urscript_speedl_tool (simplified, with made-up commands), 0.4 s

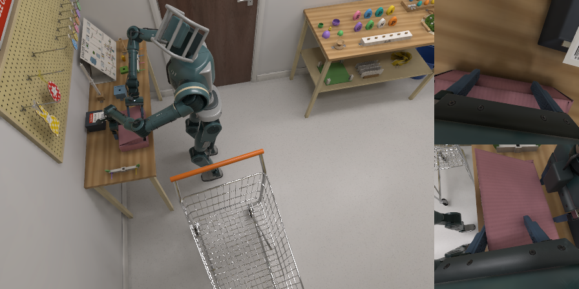R -593 1514 1076, -7 80 -60, -96 -22 -19, 71. L -719 1555 991, -17 99 -3, -18 0 98, 110. Base. Camera 2412, -4 87 49, 100 4 0

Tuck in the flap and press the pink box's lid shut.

right: speedl(in_tool([-0.011, -0.031, 0.016, 0.26, 0.01, 0.18]), a=5)
right: rq_move(47)
left: speedl(in_tool([0.000, 0.000, 0.000, 0.00, 0.00, 0.00]), a=5)
left: rq_move(0)
set_base([0.000, 0.000, 0.000])
